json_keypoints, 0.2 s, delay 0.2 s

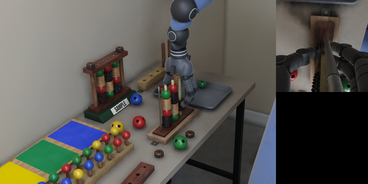R 611 -122 91, 0 0 -100, -99 -14 0, 26, tips 0 -24 176, 15 24 178, -15 24 178. Base. Camera -247 945 840, 63 -62 -46, -73 -68 -7
{"arm": {"points": [610.3, -122.3, 211.5, 633.3, -118.6, 91.5, 587.9, -125.0, 91.4], "thumb": [0.0, -24.2, 176.4], "index": [15.2, 23.9, 178.2], "middle": [-15.2, 24.5, 178.0]}, "base": [0.0, 0.0, 0.000]}

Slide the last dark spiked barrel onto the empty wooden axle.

{"arm": {"points": [610.6, -122.2, 213.1, 636.9, -118.2, 93.2, 585.6, -125.4, 92.9], "thumb": [0.0, -28.0, 176.7], "index": [15.2, 27.5, 178.4], "middle": [-15.2, 28.2, 178.2]}}
